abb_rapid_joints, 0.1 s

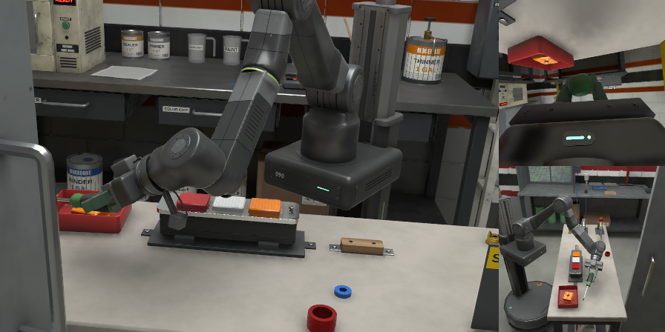R joints -11 62 72 -69 65 -51, 732 -84 107, 24 -82 -52, 96 28 0, 33. Torso joints 527. Base. Camera 1318 695 546, -75 -56 -36, -62 79 5
MoveAbsJ [-11.2,62.4,72.0,-69.3,65.0,-51.4], vmax, fine, tool0;
g_MoveTo 32.5;
Set_torso [526.8];
Set_base [0.0,0.0,0.0];

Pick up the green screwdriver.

MoveAbsJ [-11.1,49.6,80.6,-59.2,56.6,-63.8], vmax, fine, tool0;
g_MoveTo 23.0;
Set_base [0.0,0.1,0.0];
